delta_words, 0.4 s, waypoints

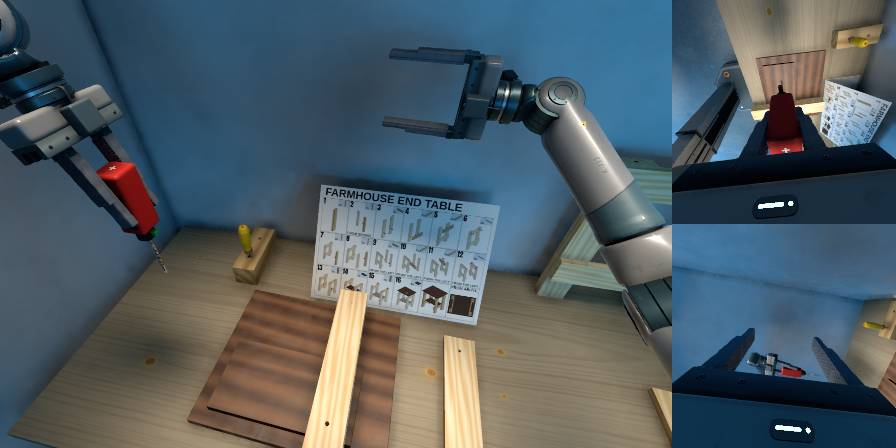R 103 199 602, -96 -1 29, 0 100 2, 107. L -304 309 397, 31 95 -6, 19 0 98, 42. Base. Head 11 40. Camera 819, 0 65 76, 100 0 0

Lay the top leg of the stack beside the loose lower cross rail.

R left 4 down 19 near 10 tipnear 1 tipright 4 close 7 L right 1 up 1 cw 1 close 10 B500500500 E500501
